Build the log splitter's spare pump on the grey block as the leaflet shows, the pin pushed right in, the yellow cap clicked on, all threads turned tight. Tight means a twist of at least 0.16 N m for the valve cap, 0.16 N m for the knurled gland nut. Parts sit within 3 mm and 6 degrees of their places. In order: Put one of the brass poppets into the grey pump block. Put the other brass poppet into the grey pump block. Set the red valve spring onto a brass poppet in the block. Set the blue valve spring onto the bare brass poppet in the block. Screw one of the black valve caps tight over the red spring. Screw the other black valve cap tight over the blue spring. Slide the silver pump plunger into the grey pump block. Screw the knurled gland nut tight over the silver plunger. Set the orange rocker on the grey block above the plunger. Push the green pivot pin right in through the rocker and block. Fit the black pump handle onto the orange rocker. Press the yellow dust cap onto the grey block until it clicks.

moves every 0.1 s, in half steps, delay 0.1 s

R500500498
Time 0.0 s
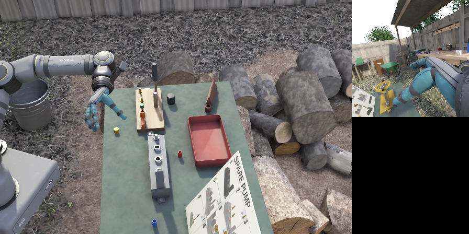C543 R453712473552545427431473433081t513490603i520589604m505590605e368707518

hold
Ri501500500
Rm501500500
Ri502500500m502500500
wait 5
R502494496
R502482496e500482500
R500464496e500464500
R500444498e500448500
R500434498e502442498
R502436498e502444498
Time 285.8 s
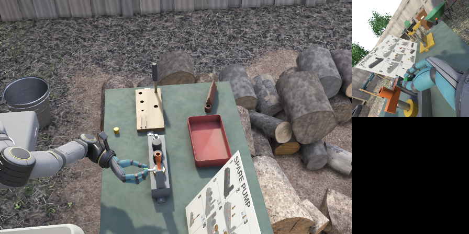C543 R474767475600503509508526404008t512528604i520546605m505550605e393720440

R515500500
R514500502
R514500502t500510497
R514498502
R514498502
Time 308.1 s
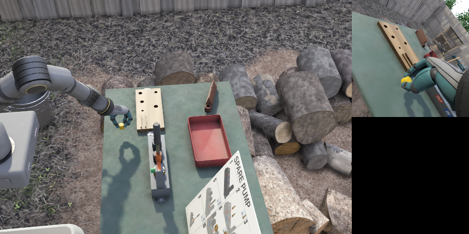C543 R450784545500600500593500537012t513525604i520548605m505551605e403679486

R587450448500568500500
R590456447500568500500
R592462448500568500500
R592472448500566500500
R589486451500562500500
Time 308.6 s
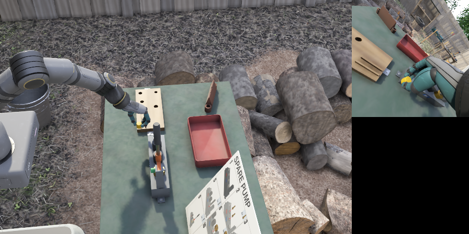C543 R468773535500600500599500488012t513525604i520548605m505551605e402678488

R567506459500546500500
R544524473498530499500
R522524485
hold
hold
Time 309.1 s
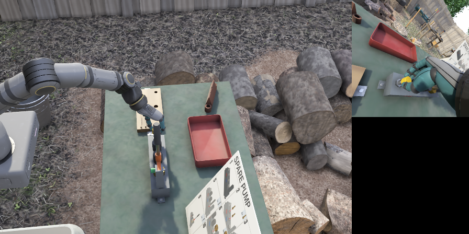C543 R481775528500600500591500458012t513525604i520548605m505551605e407686491

hold
hold
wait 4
R500502500
R502504501
R502506501
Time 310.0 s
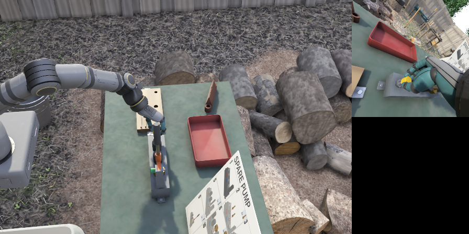C543 R482775528500600500591500458012t513525604i520548605m505551605e408686491

R502508501
R500508500
R500508500
R501508498
R501510498
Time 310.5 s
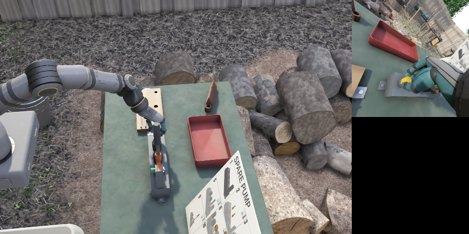C543 R482777528500600500591500458012t513525604i520548605m505551605e408688492

R501512498
R501512498
hold
hold
hold
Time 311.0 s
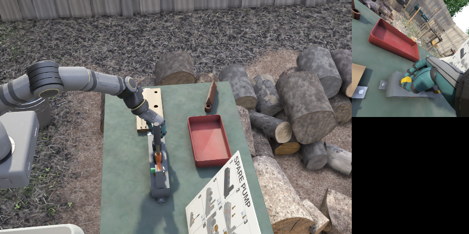C543 R482779528500600500591500458012t513525604i520548605m505551605e409689492

hold
R498500499t501519493i499491497m500490495
R498502499t503527488i498487495m499486493
Rt503528488
R501502498i496487494m499485492
R501502498
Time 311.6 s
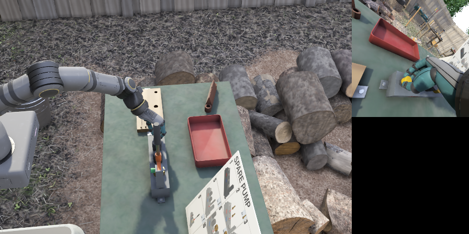C543 R482780528500600500591500458010t513527604i521547605m504551605e409689492

R501504498i497486494
hold
R501504498
Ri496488495m500485493
R500506500
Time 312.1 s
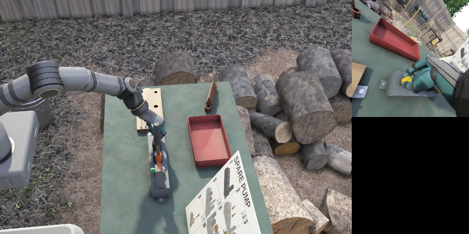C543 R482780528500600500591499458009t512526604i522545605m504550605e409689492

R500508500
R501510498
R501510498
R501512498
R501514498
R501516498
R501516498
R501518498
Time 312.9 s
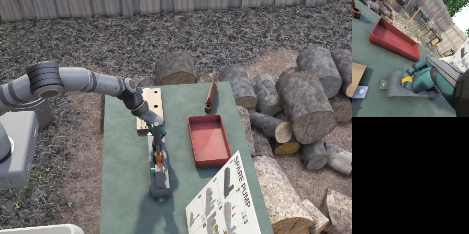C543 R482780528501600500591499458009t512526604i521546605m505550605e409690492

R501520498
R501522498
R501500498
R501500498
hold
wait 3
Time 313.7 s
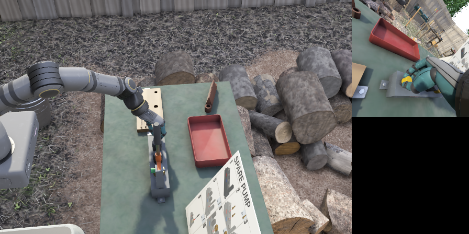C543 R482780528501600500591499458009t512526604i521545605m505550605e409689492

R501500498
hold
hold
hold
R501500498
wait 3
Rt503521492i497490496m500489495
R501502498t501508498i499497499m500496499
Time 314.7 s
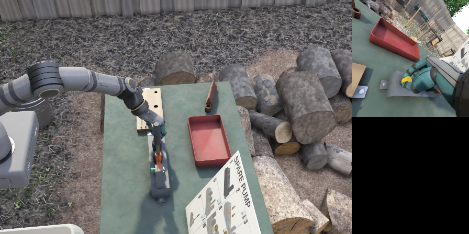C543 R482780528500600500591499458009t512526604i521546605m505550605e409689492

R501504498t500499500i500501500m500501500
Rt500499500i500501500m500501500
Rt500499500i500502500m500502500
Rt500499500i500502500m500502500
Rt500495500i501507500m500506500
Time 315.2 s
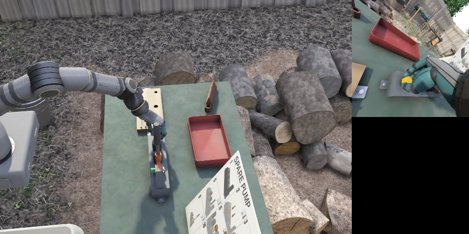C543 R482780528500600500591500458015t512523604i521548605m505552606e409689492

Rt500494500i499512500m500507500
Rt500496500i499509500m501505500
Rt501500500
hold
R500498500
R500496500t500501500
R498486499
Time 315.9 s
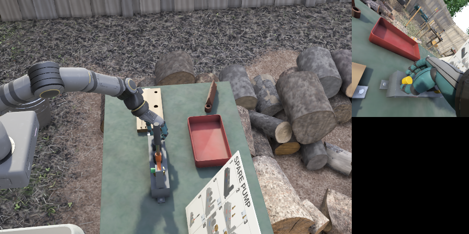C543 R482781528500600500591500458027t513519604i520559605m506559605e409689492

R498478499
R499472497
R501474498
R501480498
hold
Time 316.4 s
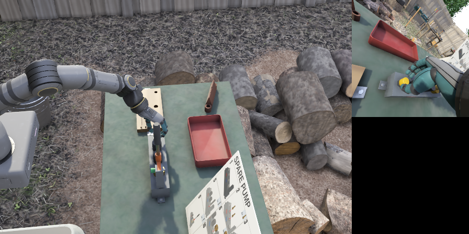C543 R482777528500600500591499458027t513520604i520559605m506559605e408687492

hold
hold
hold
R499498497t500505500i500495500m500495500
R497494497
Rt500505500i500495500m500494500
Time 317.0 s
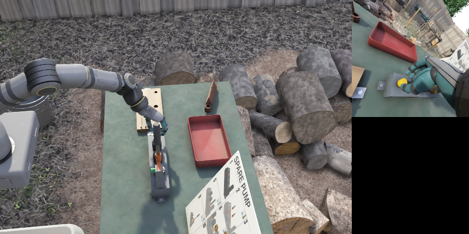C543 R482775528500600500591499458022t513522604i520556605m506557606e408687492

Rt500504500i500495500m500494500
Rt500504500i500495500m500494500
Rt500504500i500495500m500494500
Rt500504500i500495500m500494500
Rt500504500i500494500m500494500
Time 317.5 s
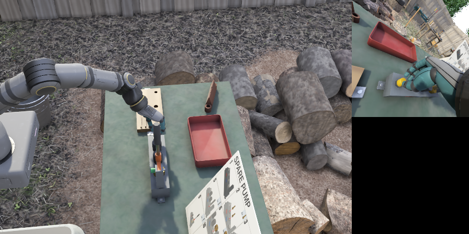C543 R481775528500600500591500458008t513528604i520549605m506548606e407686491

Rt500504500i500494500m500495500
R499502497t500505500i499495500
R499504497t500505500m500498499
R501508498t500505500
R500508500t500504499i499497499m500497499
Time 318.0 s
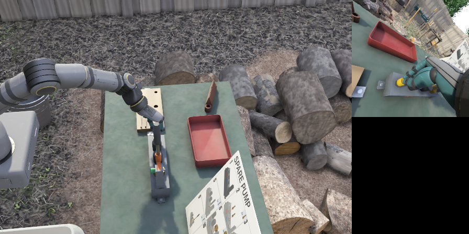C543 R481775527500600500591500458000t513534605i520543606m506542606e407686491

R500506500i500497499m500498499
R500506500t500502499i500498499
R501506498t500503499
R501506498i499498499
Rt501510496i498495498m499496498
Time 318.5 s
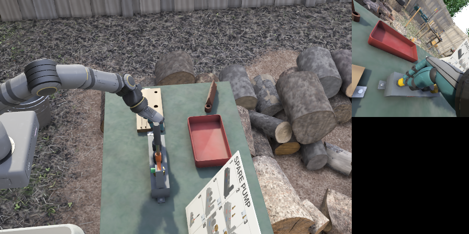C543 R481776528500600500591499458000t513534605i520542605m506541605e408687492

R499508497t501516493i498493497m499493496
R501510498t502517493i498492497
R502512496
R502514496
R502516496t501514494i498494497
Rt501513495i498495498m498496498
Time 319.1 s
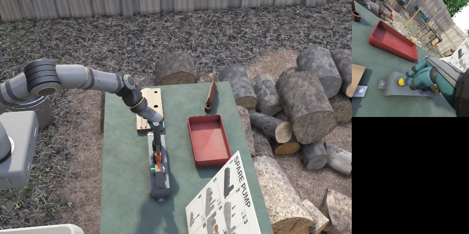C543 R481777528501600500591499458000t513536604i520540605m506540604e408687492

R502518496t501514494m498495497
R502520496t501515493i497494497
R502522494t501515494
R502524494
R501526494
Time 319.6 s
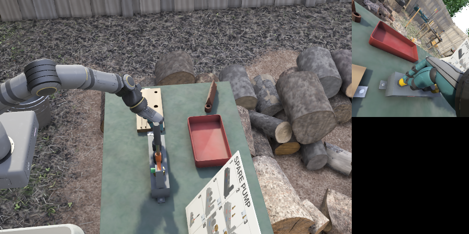C543 R481777528501600500591499458000t513537604i520540605m505539604e408687492

hold
R501528494
R501530494
hold
hold
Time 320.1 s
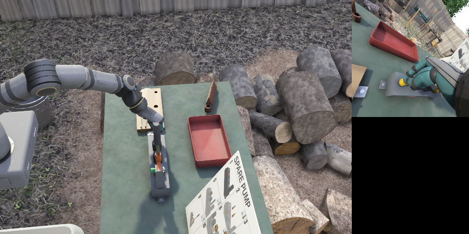C543 R481777528501600501591499458000t513537604i520540605m505539604e408688492

R501510494
R501492492
R502474494
R502460494
R500462500m500495497
hold
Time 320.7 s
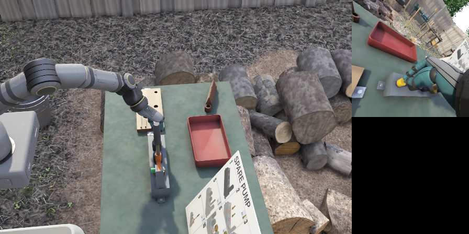C543 R482774527500600500591500458000t513538604i520541605m505540604e407686491

R500492500
hold
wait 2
Rt500506497i499496498m499498499
Rt500501499i500499500m499501501
Rt500501499m498501501
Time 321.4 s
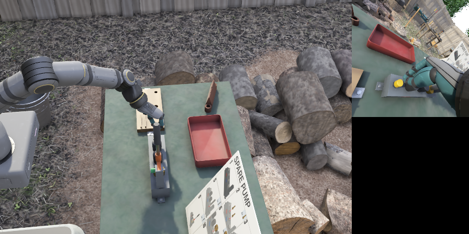C543 R481771528500600500591500458000t514537604i520542605m506540604e406684491

Rt500501499
hold
Rt500502499
R494492498503504497500t500499500i500501500m500502500
R485478494508510492500t500488502i502511502m501513502
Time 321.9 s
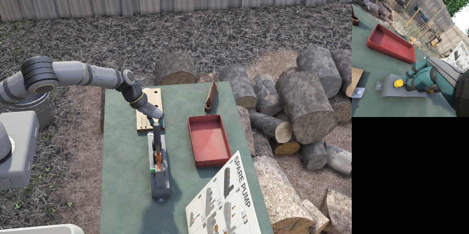C543 R481771528500600500591499458000t513535603i521542606m504541605e406684491

R470466489513522484500t500477501i501522501m501522501
R452464484522534475500t500475500i500523500m501523500
R441468481527544468500i500518498m500517499
R434472481530548465500i498511498m500511499
R432474482531550463500
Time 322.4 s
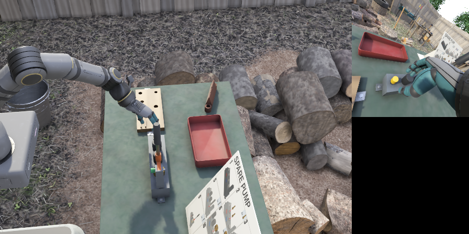C543 R474765526517598511580493440044t513510604i521567606m505567605e400676490

R430474481531552463500i499502500
R429472483531552463500
R432472486533552464500
R440466492533552464500e469478511
R454458502531550463500
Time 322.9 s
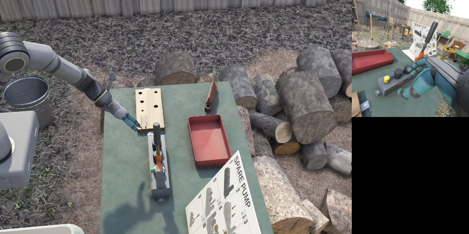C543 R460759523547586521551492414050t513508604i520571605m505571605e390666492

R466456507527544468500
R472462510521534476500
R477474508513522484500
hold
R494494499
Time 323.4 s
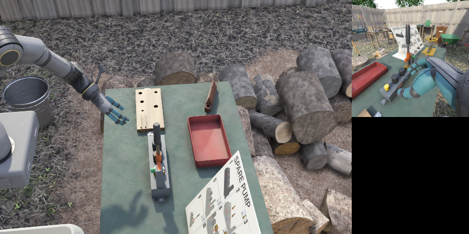C543 R454751524568571519527500404050t513508604i520570605m505571605e385663495

hold
hold
hold
hold
hold
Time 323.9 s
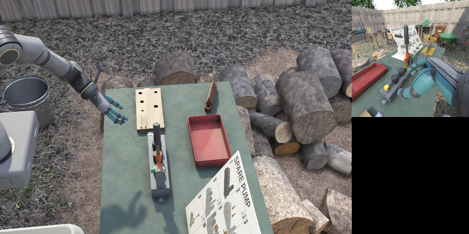C543 R454751524569570518526500403050t513508604i520570605m505571605e385663495

hold
hold
hold
hold
hold
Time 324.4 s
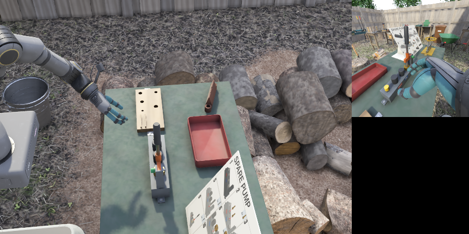C543 R454751524569570518526500403050t513508604i520570605m505571605e385663495

done
